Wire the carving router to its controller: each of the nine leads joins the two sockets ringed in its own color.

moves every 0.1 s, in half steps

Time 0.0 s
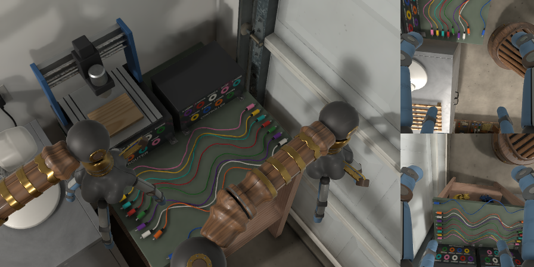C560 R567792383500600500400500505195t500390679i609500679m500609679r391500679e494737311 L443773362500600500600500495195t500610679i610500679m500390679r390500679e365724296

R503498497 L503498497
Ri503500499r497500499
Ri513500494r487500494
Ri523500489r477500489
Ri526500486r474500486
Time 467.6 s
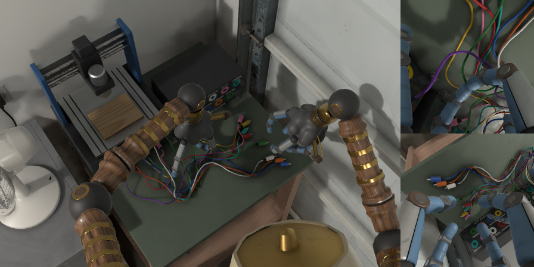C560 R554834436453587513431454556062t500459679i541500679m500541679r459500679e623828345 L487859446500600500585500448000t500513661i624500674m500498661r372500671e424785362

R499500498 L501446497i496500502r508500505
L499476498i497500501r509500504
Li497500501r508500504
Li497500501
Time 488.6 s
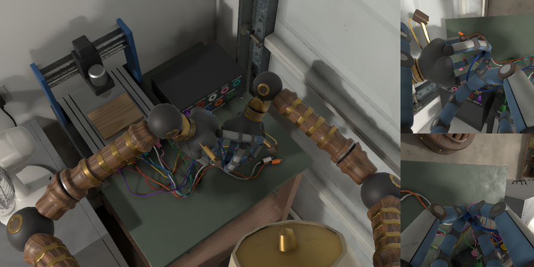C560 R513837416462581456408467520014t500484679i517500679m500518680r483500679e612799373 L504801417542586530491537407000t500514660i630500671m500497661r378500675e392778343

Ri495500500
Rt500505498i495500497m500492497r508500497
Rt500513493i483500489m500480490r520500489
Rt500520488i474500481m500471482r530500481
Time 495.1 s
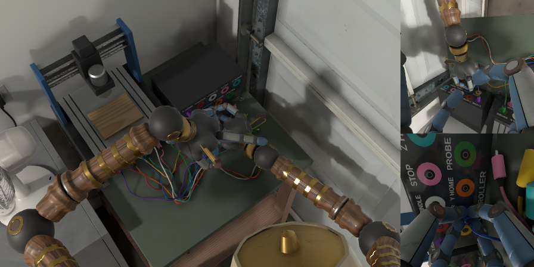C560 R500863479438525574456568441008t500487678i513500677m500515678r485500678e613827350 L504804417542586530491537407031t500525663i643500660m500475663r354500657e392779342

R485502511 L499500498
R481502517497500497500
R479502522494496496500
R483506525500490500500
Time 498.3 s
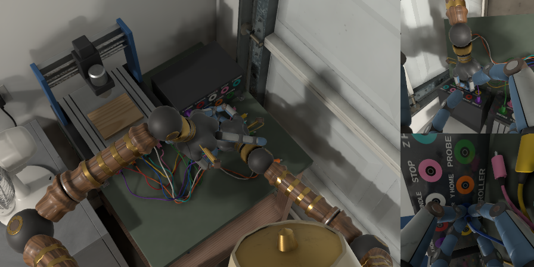C560 R499863477444526579453568444008t500485677i516500678m500513676r488500676e607835343 L504804417542586530491537407031t500525663i643500660m500475663r354500657e392779342

R489500514495500498500
R485500520491498495500
R486502524499490498500
R490504526508486503500
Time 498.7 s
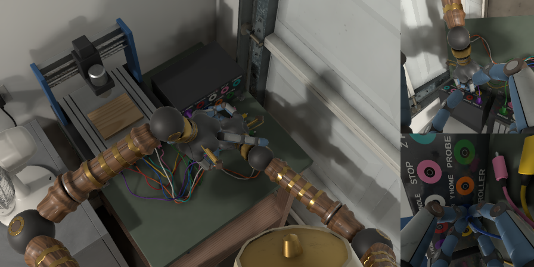C560 R499863478442528577455567441008t500486676i516501677m500514676r489502674e609830348 L505804416542586530491537407031t500525663i643500660m500475663r354500657e393779343

R486506524512496508500
R482508519513510510500e428542466
R479508516503518503500e425538468
R477504517493520494500
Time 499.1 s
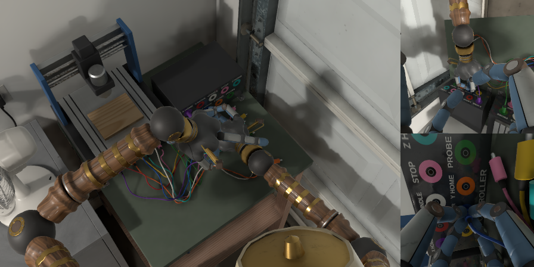C560 R499863478444522580450569447008t500486676i516501677m500513675r489501674e603836342 L505804417542586530491537407031t500525663i643500660m500475663r354500657e393779342

R480502520493508494500
R484502522497492499500t500518489r523499485
R486504524500488500500
hold
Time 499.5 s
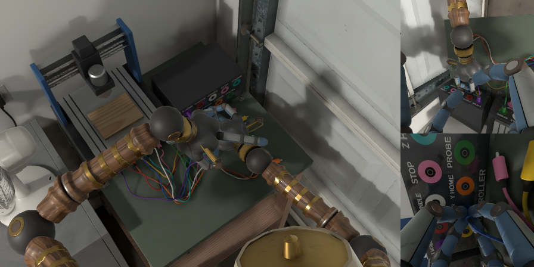C560 R499863478445526579452568445008t500486676i516501677m501513675r489501674e605834344 L504804417542586530491537407031t500525663i643500660m500475663r354500657e392779342

hold
hold
R490502507
R500500496
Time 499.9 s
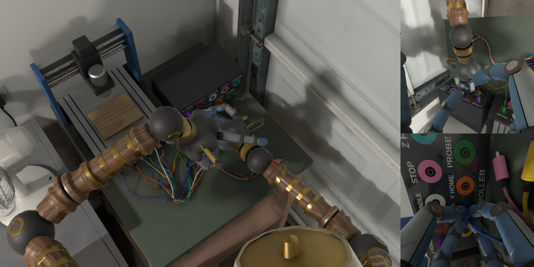C560 R499863478444526579452568444008t500486676i516500677m500513676r489501674e606834344 L504804417542586530491537407031t500525663i643500660m500475663r354500657e392779342

R499500494
hold
hold
hold
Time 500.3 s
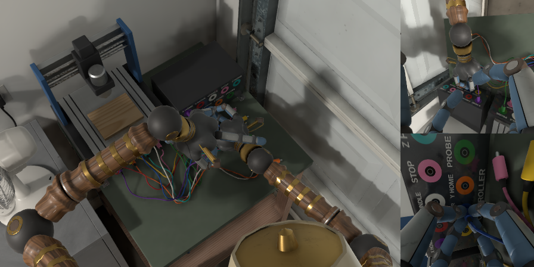C560 R499863478444525579453568444008t500485677i516500677m500513676r489501675e607835344 L503804417542586530491537407031t500525663i643500660m500475663r354500657e392779342

R491500504
R487500510m500475483
Rt500513492i478500487m500482488r516499490
R494500507t500502498i493500496m500496497r502499499
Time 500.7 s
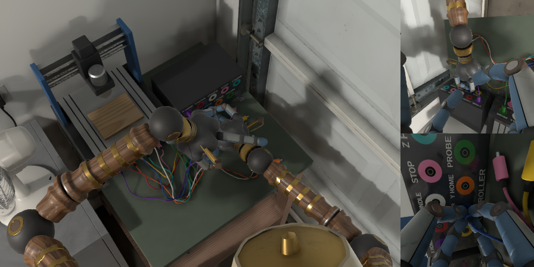C560 R499863478444526579452568444008t500486677i516500677m500513676r489501675e606834344 L504804417542586530491537407031t500525663i643500660m500475663r354500657e392779342

R496500502t500495502i503500501m500506503r492499504
R499500498t500494502i504500501m500507503r490499504
R499500498t500494502i504500501m500507503r490499504
R501496493t500495502i503500501m500504501r495500502
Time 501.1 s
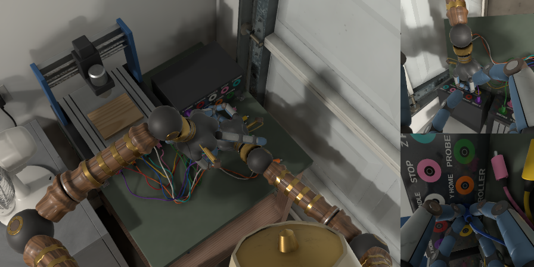C560 R498863478444526579453568444018t500482677i520500678m500520679r481500678e607834344 L503804417542586530491536407031t500525663i643500660m500475663r354500657e392779342

R514488476498500501500t500495502m500501500
R530478458497502503500t500496502
R542468451492504506500t500501500i499500500r501500500
R544460452485506511500
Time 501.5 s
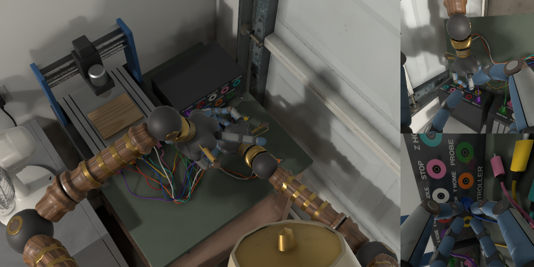C560 R504859471445527579450565443024t500477680i522500680m500521679r479500679e614837338 L503804417542586530491537407031t500525663i643500660m500475663r354500657e392779342

R549454457477510517500i498500499
R555454461469514520500t500498499i502500499m500503500r497500499e530510469
R567460468465518524500t500492500i508500500m500508500r491500500e526510469
R576468473459520527500t500487500i514500500m500513500r486500500 L504504498499500503500t500497500i503500497m500503500
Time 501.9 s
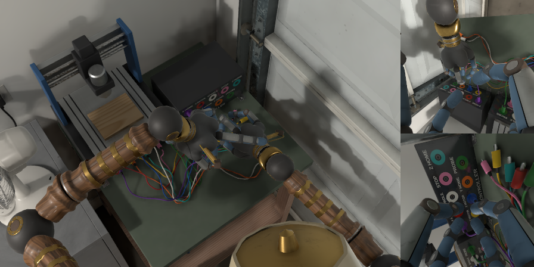C560 R516850462448535578435544437028t500476679i523500679m500524678r477500678e621840330 L504804417542586530491537407031t500525663i643500660m500475663r354500657e392779342

R584476476456522528500t500484500i517500500m500517500r483500500 L514538507493506514500t500495500m500505500
R589480478455522531500t500488500 L529574516486514524500t500495500
R591482479455522531500 L536590521484516529500t500495500m500505500e562480562
R592480481455522531500 L535592520485516531500t500499499m500501499e569476563
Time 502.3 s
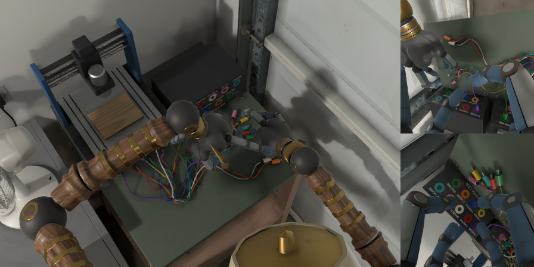C560 R535846457451549572419507441060t500460679i539500678m500540678r461500678e627841324 L508818420531593519479526406020t500520663i642500661m500480663r354500657e401776351

R591480479455524531500 L531588517487516530500t500497498i503500498m500504497r502500502
R591480478454522529500 L531588515486514528500t500498500i504500496m500502500r500499500
R589482478454522529500 L529586516487512525500t500498499i503500497m500502499r501500500
R583482481457522527500 L528586514491512524500t500496498i497500503m500506497r504500503e581504541
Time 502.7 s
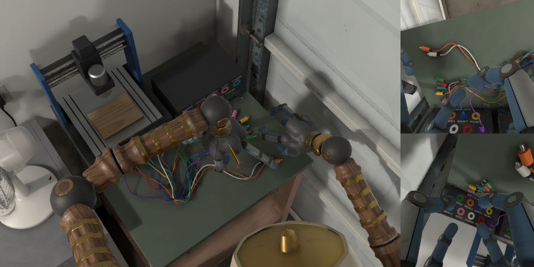C560 R554843452450560562413470460062t500459679i540500679m500541679r460500678e632840321 L514838424512599506464510407015t500517662i645500658m500482662r356500659e418775363

R552488488473512518500 L525584513492510521500t500500501i501500499m500501501r498500498e576506534
R519494494490504507500 L521576513494508516500t500499500i500499500m500501500r496500496e570514526
R501498497 L511546506497504508500t500502502i503500498m500498503r493500494e543512514
Lt500501501r495500496
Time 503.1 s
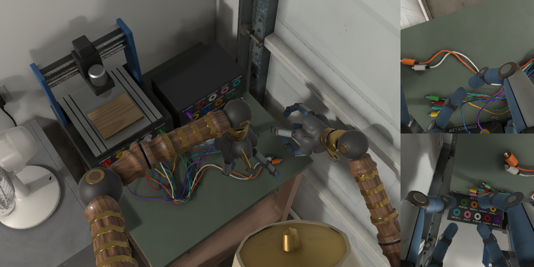C560 R561842451449563558414458470062t500459679i540500679m500541679r460500678e634839321 L519854426500600499458499409012t500516662i645500658m500485662r359500662e432777368

L497498497502500499500r495500496
L498496496
hold
hold
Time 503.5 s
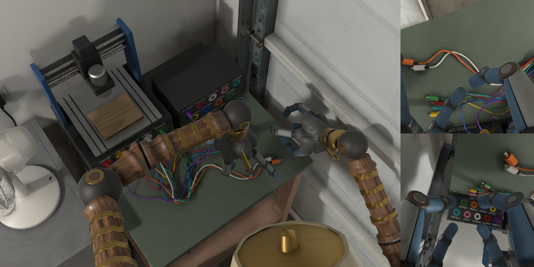C560 R561842451449563558414458470062t500459679i540500679m500541679r460500678e634839321 L518854426500600500458500409013t500517663i645500659m500484663r355500659e432777368

Lr498500498
R497500499
hold
hold
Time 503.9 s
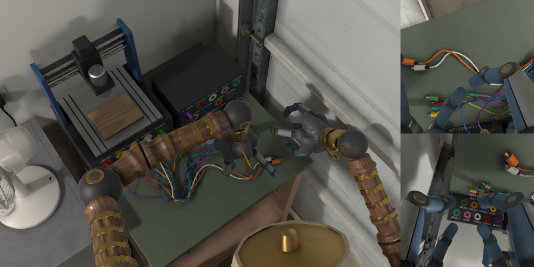C560 R561842451449563558414458470062t500459679i540500679m500541679r460500678e634839321 L519854426500600500458500409013t500517663i645500659m500484663r356500659e432777368

hold
L495526502500496500500
L489552505500492500500
L489562505500492500500
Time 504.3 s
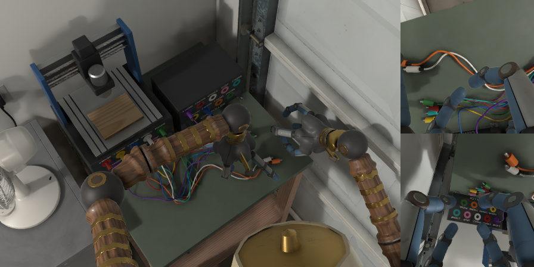C560 R561842451449563558414458470062t500459679i540500679m500541679r460500678e634839321 L517861427500600500461500408013t500517663i645500659m500484663r356500659e432780367

L489556505501492502500
L492550501503494501500e509520496
L492540501502496499500
L496530500
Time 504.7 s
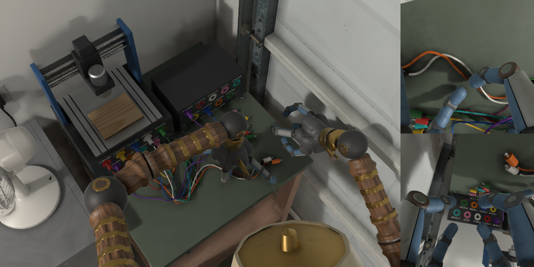C560 R561842451449563558414458470062t500459679i540500679m500541679r460500678e634839321 L516872428500600500465500406013t500517663i645500659m500484663r356500659e433785366

L497520497500498500500t500503500m500497500
L498508496t500508500m500492500
L498504495t500511501m500491500
L496502491t500512502
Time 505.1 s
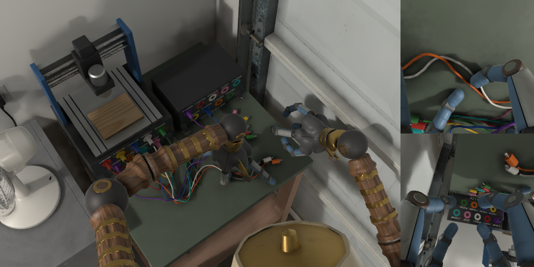C560 R561842451449563558414458470062t500459679i540500679m500541679r460500678e634839321 L516874428500600500466500406026t500522660i645500659m500477663r356500659e434787365

L495502489t500510503m500496500r497500497
L495502489t500508504m500497500r496500496
L495500489
Lt500505505r495501495
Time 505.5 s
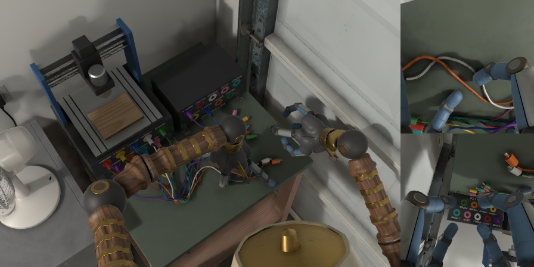C560 R561842451449563558414458470062t500459679i540500679m500541679r460500678e634839321 L515874427500600500465500406034t500527661i645500659m500473663r356500659e432787365

L498500495m500501500r497500497
L498492496t500504505
L498486496t500502503m500502500r499500499
L499486498t500493500m500505500
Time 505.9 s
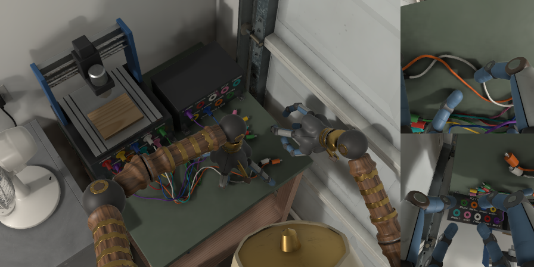C560 R561842451449563558414458470062t500459679i540500679m500541679r460500678e634839321 L515872426500600500466500406035t500529665i645500659m500475663r356500660e432787365

L498490501t500487498
L499494503t500493498m500505500
L501498502t500495499m500505500
L501500502t500499500m500502500
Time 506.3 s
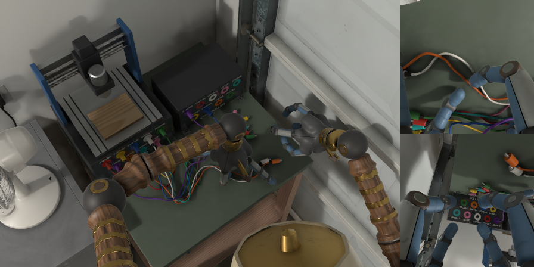C560 R561842451449563558414458470062t500459679i540500679m500541679r460500678e634839321 L515871427500600500466500406018t500518663i645500659m500481663r356500660e432786365

L500502500t500497499i500500499m500503498r499500499
L500510500t500499500i501500499m500502500r498500498
L499518498t500498499i501500499m500504498r498500498
Lt500496497i499500501m500507496r501500501
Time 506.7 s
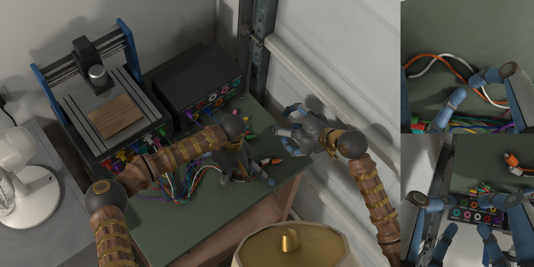C560 R561842451449563558414458470062t500459679i540500679m500541679r460500678e634839321 L516874427500600500466500406013t500516662i643500661m500484661r357500660e433787365

L498504496t500499500i503500497m500501500r497500497
Lt500498500i501500499m500502499r499500499
Lt500500502i504500496m500499503r497500497
Lt500497502m500502502
Lm500502502
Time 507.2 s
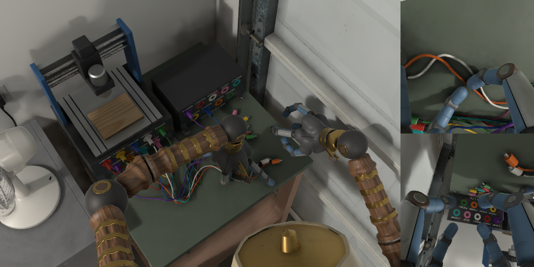C560 R561842451449563558414458470062t500459679i540500679m500541679r460500678e634839321 L516874427499600500465500406006t500513662i642500661m500487662r357500660e434787365

Lt500496501m500504501
Lt500496501m500504501
Lt500496500m500505500
Lt500495500m500505500
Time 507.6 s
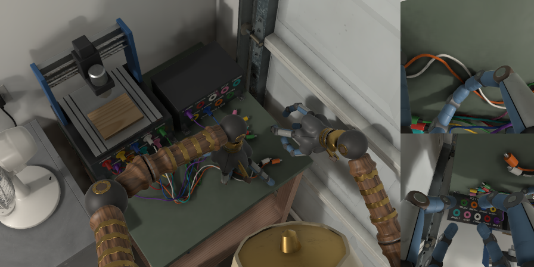C560 R561842451449563558414458470062t500459679i540500679m500541679r460500678e634839321 L516874427499600500465500406000t500509663i642500661m500491663r357500660e433787365

Lm500506501
Lt500500499m500502500
Lt500496496i503500497m500506495r498500498
Lt500492494i499500501m500511491r502500501
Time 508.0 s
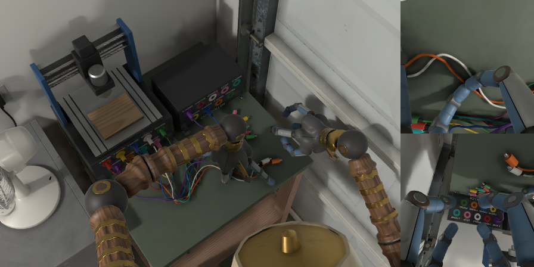C560 R561842451449563558414458470062t500459679i540500679m500541679r460500678e634839321 L516874428500600500466500406000t500509663i641500662m500492663r358500661e433787365

L498504496t500490493i495500504m500514489r506500505
Li493500506r508500507
Li492500506r509501507
Li491500506r510500507
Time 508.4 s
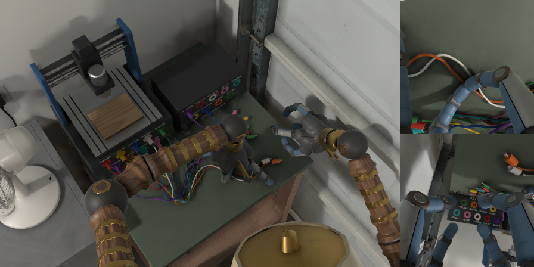C560 R561842451449563558414458470062t500459679i540500679m500541679r460500678e634839321 L516873428499600500466500406000t500508663i637500665m500492664r360500663e434787365

Li492500506
Li493500505r508500506
hold
L497492497e499492503
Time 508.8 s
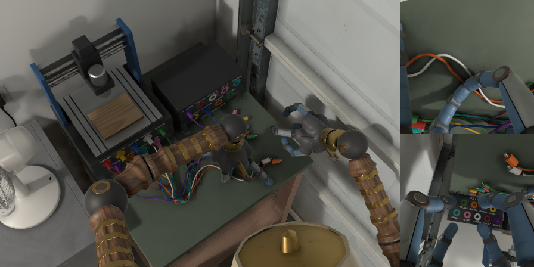C560 R561842451449563558414458470062t500459679i540500679m500541679r460500678e634839321 L516873427499600500465500406000t500508663i636500666m500492664r361500663e433787365

L496470495i493500505e493482505
L493446494501500497500i493500504r508500506e481476502
L490426491502498495500i496500503r508500505e471474498
L480416485506496489500i497500502r505500503e450478487
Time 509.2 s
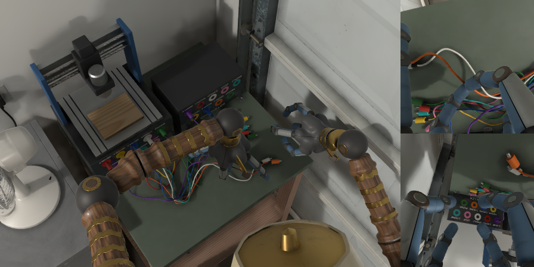C560 R561842451449563558414458470062t500459679i540500679m500541679r460500678e634839321 L514861426503600502466502406000t500508663i628500672m500492664r372500672e429782365

L471414478510494483500i497500502e429486472
L462416473512492477500i501500499r503500502e410496454
L456420469514490472500r504500502
L458430468516490471500
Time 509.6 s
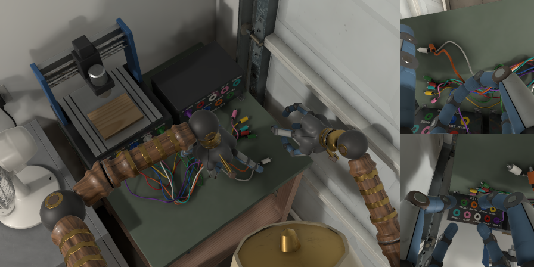C560 R561842451449563558414458470062t500459679i540500679m500541679r460500678e634839321 L506843421520597513475518405000t500508663i624500674m500492664r376500674e409781355

L464438472514490472500
L473450479512492477500r503500501
L484462488508494483500r504500502e466512463
L493470494506496489500r504500502
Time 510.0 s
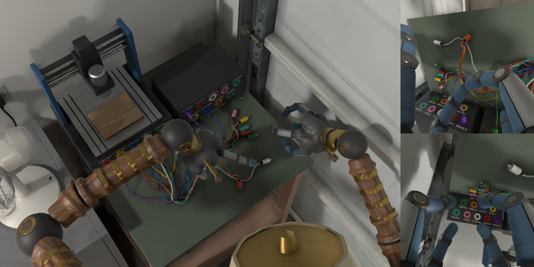C560 R560842451449563558414459470062t500459679i540500679m500541679r460500678e634839321 L502832418533592523484529406000t500508663i624500674m500492664r380500675e396786342

L498474496505496491500r504500502
L498478496503496492500
L498478496503498492500
R490492487486504504500 L499476498506498493500r502500500
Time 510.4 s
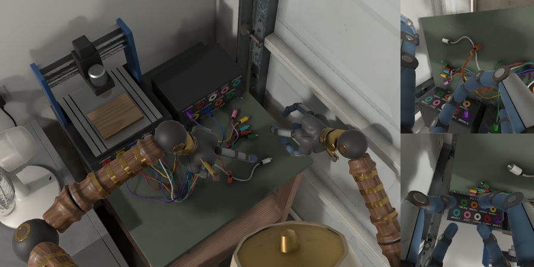C560 R560842451449564557414458471062t500459679i540500679m500541679r460500678e634839322 L501827418538589526488533406000t500508663i624500674m500492664r383500677e393787339

R472486471464512513500 L499476498506498493500
R459480461452516519500 L499472498504498494500
R455480458447518519500 L499466498502498495500e496490502
R457482458447518519500 L501458497502498495500e495482504
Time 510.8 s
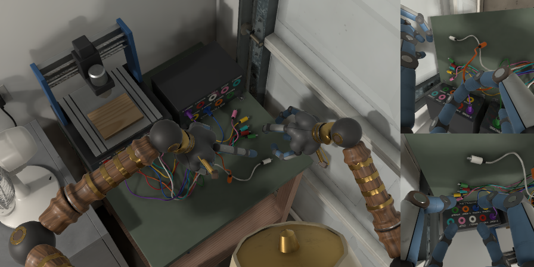C560 R552839442445574539419441500062t500459679i540500679m500541679r460500678e632835330 L502821418541586529491536407000t500508663i624500674m500492664r385500677e392787337

R460482459448516521500 L501448497
R460482459448516521500 L500440496
R459482457448516521500 L501436497
R460482459448516521500 L501452497
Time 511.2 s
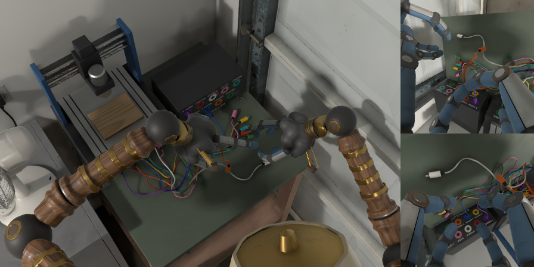C560 R542835432437576517432436535062t500459679i540500679m500541679r460500678e629832338 L502808418542586530491536407000t500508663i624500674m500492664r385500677e391781340

R460482459448516521500e483490527 L501478497
R458484459447518519500
R460484459448518521500
R470490467462512517500
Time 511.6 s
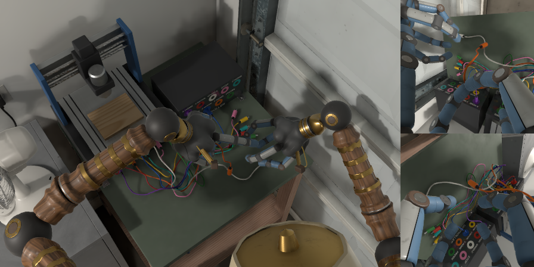C560 R533832423427568498448446566062t500459679i540500679m500541679r460500678e624831341 L502807418542586529491536407000t500508663i624500674m500492664r385500677e391780341

R486496484484504507500
hold
R502498499
hold
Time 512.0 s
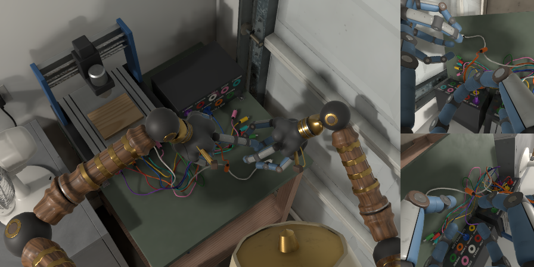C560 R532831422426567496449448569062t500459679i540500679m500541679r460500678e623832341 L502807418542586530491536407000t500508663i624500674m500492664r385500677e391780341

hold
hold
hold
hold
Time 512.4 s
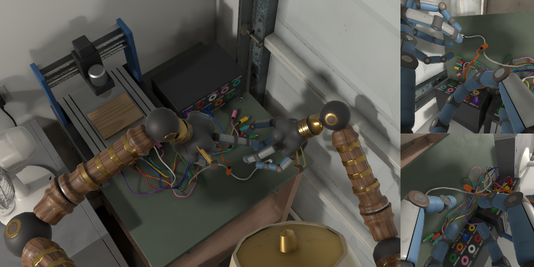C560 R532831422426567496449448568062t500459679i540500679m500541679r460500678e623832341 L502807418542586530491536407000t500508663i624500674m500492664r385500677e391780341

hold
hold
hold
hold
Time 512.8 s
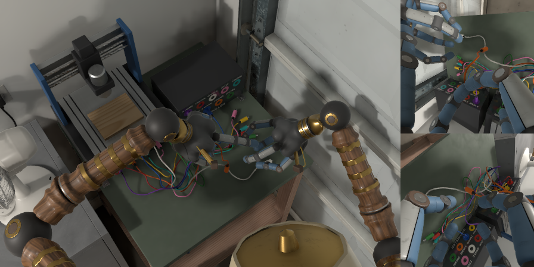C560 R532831422426567496449448568062t500459679i540500679m500541679r460500678e623832341 L502807418542586529491536407000t500508663i624500674m500492664r385500677e391780341

hold
hold
hold
hold
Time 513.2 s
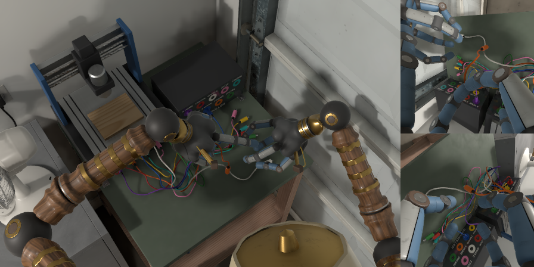C560 R532831422426567496449448568062t500459679i540500679m500541679r460500678e623832341 L502807418542586530491536407000t500508663i624500674m500492664r385500677e391780341

hold
R501484497 L501488497e500490504
R500468496 L501478497e501484508
R500462496 L501474497e501486506
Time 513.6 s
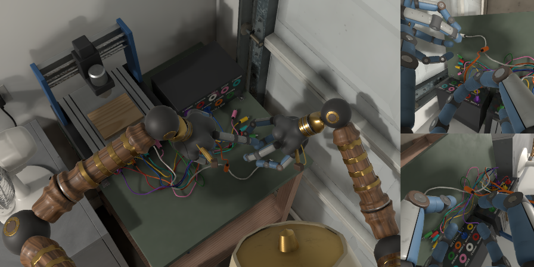C560 R532827422426567496449448568062t500459679i540500679m500541679r460500678e624831342 L502804418542586530491536407000t500508663i624500674m500492664r385500677e390778341

R500462496 L501476497e501488506
R501464497 L501478497e501488506
R501468497 L499476498
R501478497 L499474498
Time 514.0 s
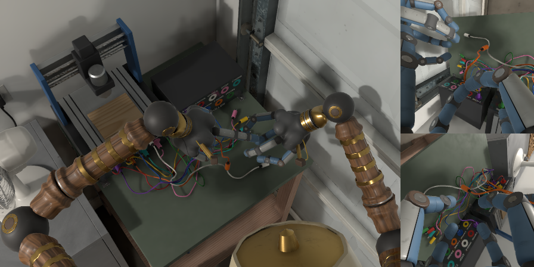C560 R532820422426567496449448568062t500459679i540500679m500541679r460500678e625828345 L501799418542586530491536407000t500508663i624500674m500492664r385500677e390774342

L501478497
L503486497
hold
hold
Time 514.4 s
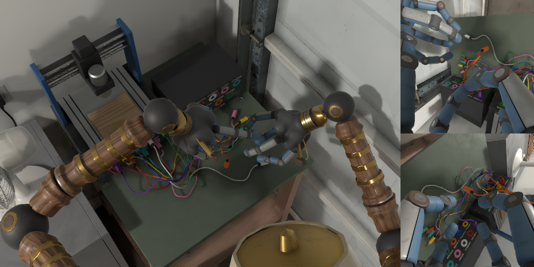C560 R532820422426567496449448568062t500459679i540500679m500541679r460500678e625827346 L502797418542586529491536407000t500508663i624500674m500492664r385500677e391773343

hold
hold
hold
hold
